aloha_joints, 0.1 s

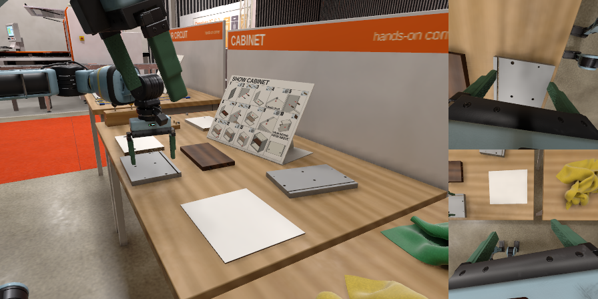R joints 152 61 -78 111 104 -104 41, 472 -301 1094, 33 7 -94, 21 -98 0, 110. L joints 123 28 -90 87 89 -89 -36, 573 131 828, 1 0 -100, -100 9 -1, 106. Torso joints 305. Base. Camera 374 -680 1139, 45 83 -33, 88 -48 1
[2.154, 0.490, -1.573, 1.525, 1.558, -1.558, -0.628, 0.96, 2.654, 1.058, -1.362, 1.932, 1.816, -1.806, 0.720, 1.00, 0.305, 0.000, 0.000, 0.000]

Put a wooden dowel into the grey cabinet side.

[2.153, 0.492, -1.573, 1.525, 1.558, -1.557, -0.630, 0.96, 2.654, 1.054, -1.362, 1.932, 1.816, -1.807, 0.723, 1.00, 0.305, 0.007, 0.015, 0.000]
